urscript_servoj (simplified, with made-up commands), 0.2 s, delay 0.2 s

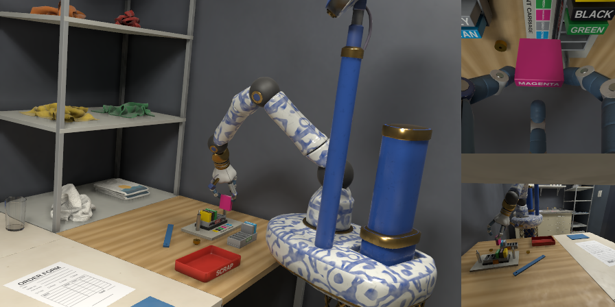R joints -41 43 -32 103 -14 36 36, 555 18 154, 19 -46 -87, 96 -8 25, 46, tips 0 -33 147, 29 19 146, -22 12 144. Torso joints 524. Base. Camera -920 1199 687, 77 -61 -19, -60 -79 10
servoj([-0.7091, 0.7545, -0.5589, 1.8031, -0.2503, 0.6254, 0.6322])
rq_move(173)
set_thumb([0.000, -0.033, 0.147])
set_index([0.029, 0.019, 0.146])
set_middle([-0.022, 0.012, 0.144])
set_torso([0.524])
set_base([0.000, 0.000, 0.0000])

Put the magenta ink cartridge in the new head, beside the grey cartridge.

servoj([-0.8959, 0.6621, -0.6671, 2.1430, -0.3105, 0.4563, 0.7800])
rq_move(199)
set_thumb([0.000, -0.026, 0.145])
set_index([0.023, 0.009, 0.144])
set_middle([-0.022, 0.012, 0.145])
